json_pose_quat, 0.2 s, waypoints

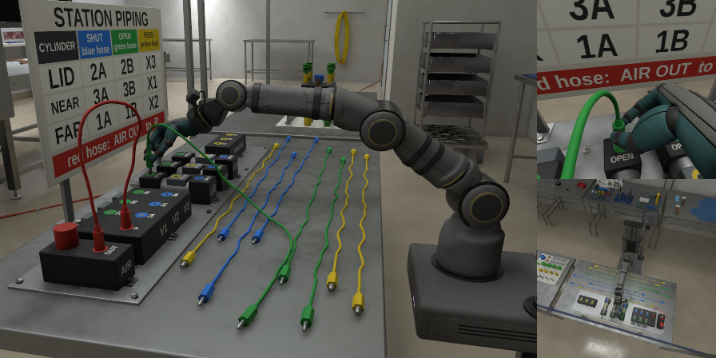R 741 119 89, 37 61 -70, 85 -52 -1, 3, tips 13 29 104, 13 51 106, 5 38 53. Base. Camera 302 1010 357, 19 -93 -31, -98 -20 0
{"arm": {"position": [0.741, 0.119, 0.089], "rotation": [0.193, -0.804, -0.451, -0.337], "gripper": 0.003, "thumb": [0.013, 0.029, 0.104], "index": [0.013, 0.051, 0.106], "middle": [0.005, 0.038, 0.053]}, "base": [0.000, 0.000, 0.000]}

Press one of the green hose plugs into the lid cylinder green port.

{"arm": {"position": [0.742, 0.119, 0.085], "gripper": 0.000, "thumb": [0.015, 0.040, 0.101], "index": [0.015, 0.041, 0.102], "middle": [0.005, 0.038, 0.052]}}
